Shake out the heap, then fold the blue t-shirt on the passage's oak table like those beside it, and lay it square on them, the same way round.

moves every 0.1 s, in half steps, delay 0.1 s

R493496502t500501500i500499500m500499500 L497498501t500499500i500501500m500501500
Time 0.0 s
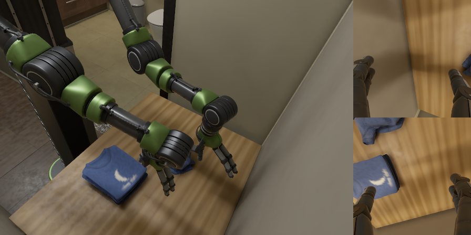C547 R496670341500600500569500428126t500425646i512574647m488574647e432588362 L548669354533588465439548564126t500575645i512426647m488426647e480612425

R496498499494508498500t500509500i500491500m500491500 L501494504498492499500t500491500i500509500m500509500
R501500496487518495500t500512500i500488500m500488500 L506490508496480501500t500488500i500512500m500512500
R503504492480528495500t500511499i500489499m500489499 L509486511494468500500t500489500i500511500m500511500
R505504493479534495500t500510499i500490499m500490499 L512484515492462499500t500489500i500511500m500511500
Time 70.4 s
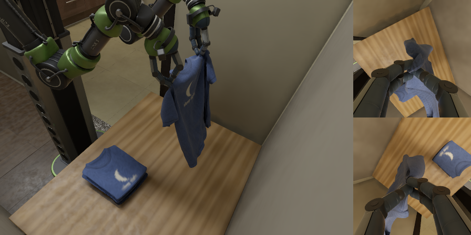C547 R500605384522597486403519483000t500493644i512500646m488501646e415614400 L529605431522597487543478412000t500508646i512496647m488496646e462616483

R581342450 L580342452
R547400470 L548398472
R482520509 L483520511
R424626543 L425626544
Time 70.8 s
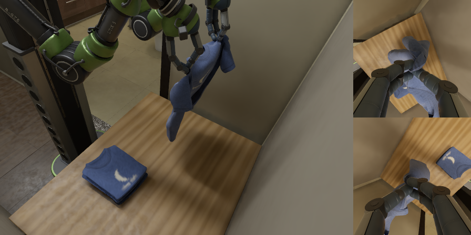C547 R513586376520597487403518483000t500493644i512500646m488501646e431602395 L542586423520597488543480412000t500508646i512496647m488496646e478604473

R407662555 L407662555
R431618540 L431618540
R475548512 L474548514
R510494491 L511494491
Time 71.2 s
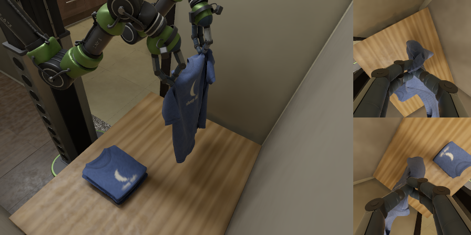C547 R500605384522597486403519483000t500493644i512500646m488501646e412616401 L529605431522597487543479412000t500508646i512496647m488496646e459618485

R525476483 L524476485
L518476489
hold
R490490505
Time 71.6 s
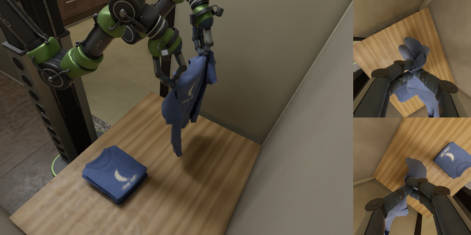C547 R504604382521597487403518483000t500493644i512500646m488501646e415614400 L533604429521597487543480412000t500508646i512496647m488496646e463616483

hold
hold
hold
hold
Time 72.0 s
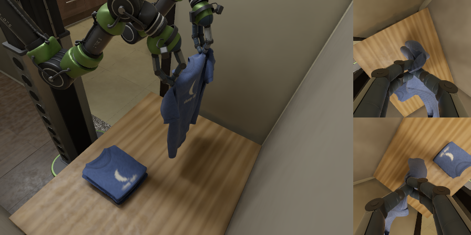C547 R503602383521597487403519483000t500493644i512500646m488501646e416614400 L531602430521597487543479412000t500508646i512496647m488496646e463616483

hold
L498498499
hold
hold
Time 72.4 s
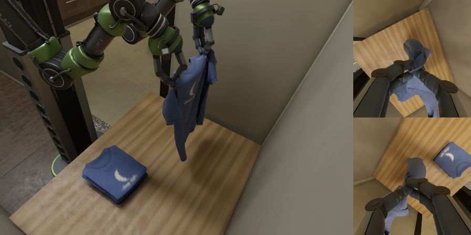C547 R504603382521597487403519483000t500493644i512500646m488501646e416614400 L533603429521597487543479412000t500508646i512496647m488496646e463616482

hold
hold
hold
hold
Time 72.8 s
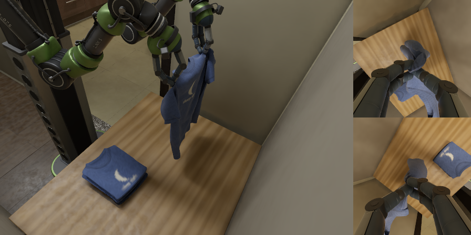C547 R503603382521597487403519483000t500493644i512500646m488501646e416614400 L532603429521597487543479412000t500508646i512496647m488496646e463616482

R498498499
hold
hold
hold
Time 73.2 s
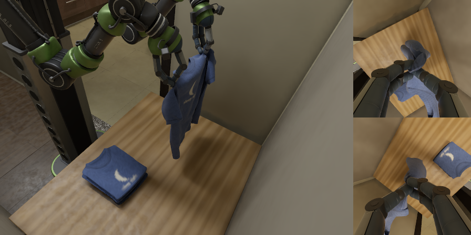C547 R504603382521597487403519483000t500493644i512500646m488501646e416614400 L532603429521597487543479412000t500508646i512496647m488496646e463616482

hold
hold
hold
hold
